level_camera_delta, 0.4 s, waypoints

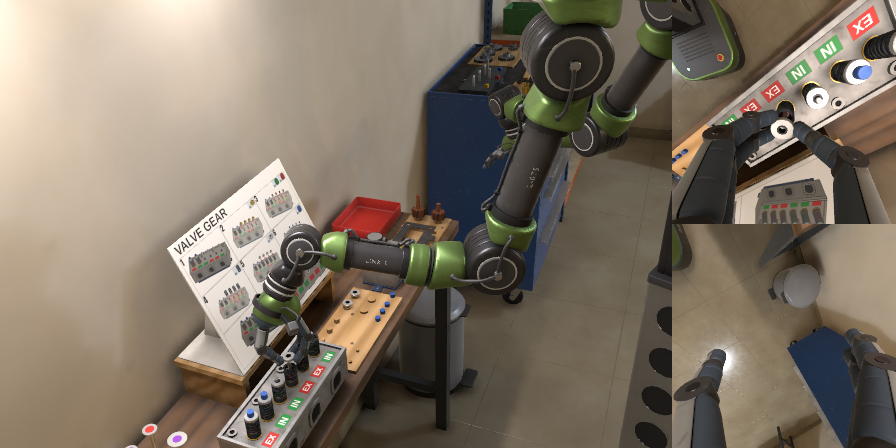R 438 908 1800, -12 96 26, -67 -27 69, 126, tips 0 -75 146, 12 74 147, -12 74 147. L -162 870 1019, 7 100 0, -92 6 -39, 15, tips 0 17 145, 12 -15 146, -12 -16 147. Base. Camera 1867, -4 50 87, 100 8 0

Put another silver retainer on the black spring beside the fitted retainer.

L500511499504500501485t500489496i500509497m500513495 B500500500
